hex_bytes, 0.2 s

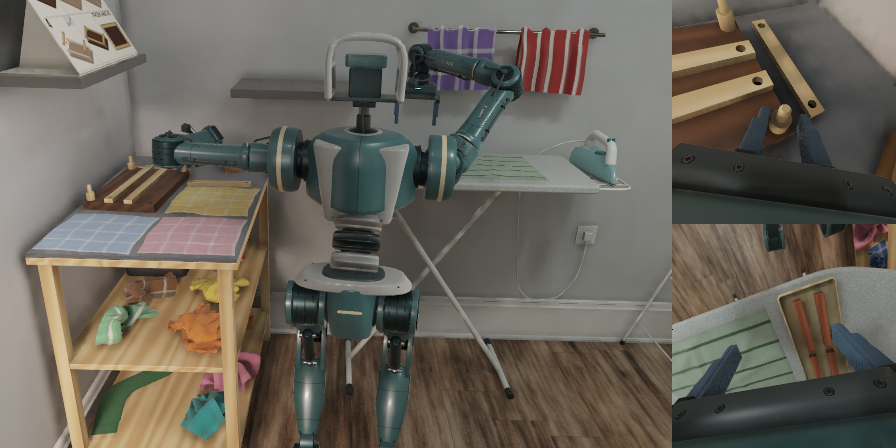R 269 409 1858, 0 100 0, -99 0 10, 110. L -517 613 1957, -60 63 49, 64 1 77, 34. Base. Camera 660, 1 39 92, 100 -3 0

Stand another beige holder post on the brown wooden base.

8008008008008008000008027F97F380080080098D800800800
